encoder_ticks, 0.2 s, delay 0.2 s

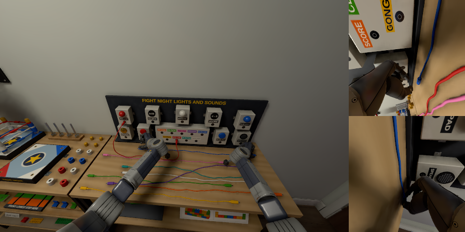R joints 27 44 -45 51 -32 -52 13, 678 -431 11, 6 -80 -59, 100 1 8, 1, tips 13 35 124, 16 57 125, 6 44 67, -10 40 59, -21 40 54. L joints 8 45 -41 56 -35 -72 16, 674 265 44, 8 80 -59, -100 4 -8, 8, tips 15 -30 124, 15 -63 126, 6 -43 74, -10 -40 66, -21 -39 60. Torso joints 545. Base. Camera 123 7 627, 84 7 -54, 8 -100 0
2361,2554,1534,2624,1688,1451,2194,1,13,35,124,16,57,125,6,44,67,-10,40,59,-21,40,54,2135,2555,1578,2688,1649,1230,2231,8,15,-30,124,15,-63,126,6,-43,74,-10,-40,66,-21,-39,60,545,0,0,2048

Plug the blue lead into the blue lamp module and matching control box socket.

2381,2552,1541,2669,1711,1432,2148,0,16,45,121,17,48,122,6,44,63,-10,41,57,-21,41,52,2130,2560,1586,2745,1659,1180,2190,8,15,-30,124,15,-63,125,6,-43,74,-10,-40,66,-21,-39,59,545,0,0,2048
